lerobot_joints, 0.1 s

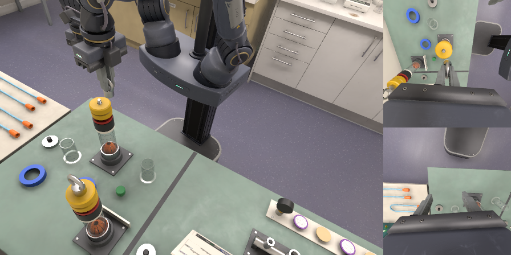R joints -26 27 -12 101 -16 59 8, 443 -130 242, 0 0 -100, -29 96 0, 74. L joints -31 39 -18 63 -8 85 110, 542 100 354, 0 0 -100, -100 -6 0, 9. Torso joints 572. Camera 824 531 762, -58 -34 -74, -61 78 12
{"right_j1.pos": -26.2, "right_j2.pos": 27.2, "right_j3.pos": -11.9, "right_j4.pos": 101.1, "right_j5.pos": -16.3, "right_j6.pos": 58.8, "right_j7.pos": 7.7, "right_grip.pos": 67, "left_j1.pos": -30.7, "left_j2.pos": 38.9, "left_j3.pos": -18.4, "left_j4.pos": 63.3, "left_j5.pos": -7.7, "left_j6.pos": 84.9, "left_j7.pos": 110.0, "left_grip.pos": 8, "t1.pos": 571.8}

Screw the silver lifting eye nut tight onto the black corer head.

{"right_j1.pos": -26.2, "right_j2.pos": 27.2, "right_j3.pos": -11.9, "right_j4.pos": 101.1, "right_j5.pos": -16.2, "right_j6.pos": 58.8, "right_j7.pos": 7.7, "right_grip.pos": 67, "left_j1.pos": -32.0, "left_j2.pos": 43.1, "left_j3.pos": -19.3, "left_j4.pos": 58.1, "left_j5.pos": -6.0, "left_j6.pos": 86.3, "left_j7.pos": 117.8, "left_grip.pos": 0, "t1.pos": 571.7}
